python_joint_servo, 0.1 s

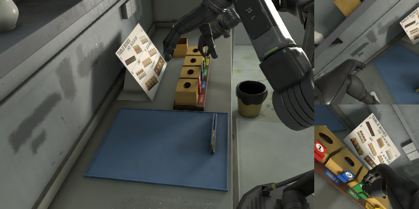R joints 69 81 -77 116 50 -56 39, 456 -400 159, 7 -18 -98, 100 8 5, 0, tips 15 40 125, 24 54 125, 7 54 126, -10 42 56, -22 42 51. L joints 109 58 -62 104 84 -104 43, 432 290 473, 0 0 -100, -100 0 0, 96, tips 15 12 123, 21 -106 124, 4 -106 125, -13 -107 122, -28 -104 102. Torso joints 354. Base. Camera 332 990 793, 24 -80 -56, -97 -23 -9
right.servo_j([1.207, 1.406, -1.345, 2.016, 0.881, -0.985, 0.679])
right.gripper.move(0.000)
right.move_thumb(0.015, 0.040, 0.125)
right.move_index(0.024, 0.054, 0.125)
right.move_middle(0.007, 0.054, 0.126)
right.move_ring(-0.010, 0.042, 0.056)
right.move_little(-0.022, 0.042, 0.051)
left.servo_j([1.910, 1.012, -1.086, 1.815, 1.459, -1.818, 0.749])
left.gripper.move(0.096)
left.move_thumb(0.015, 0.012, 0.123)
left.move_index(0.021, -0.106, 0.124)
left.move_middle(0.004, -0.106, 0.125)
left.move_ring(-0.013, -0.107, 0.122)
left.move_little(-0.028, -0.104, 0.102)
torso.move(0.354)
base.move(0.000, 0.000, 0.000)

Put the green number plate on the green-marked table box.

right.servo_j([1.198, 1.439, -1.334, 1.899, 0.967, -0.899, 0.526])
right.move_thumb(0.015, 0.057, 0.119)
right.move_index(0.022, 0.046, 0.122)
right.move_middle(0.005, 0.044, 0.121)
right.move_ring(-0.010, 0.042, 0.057)
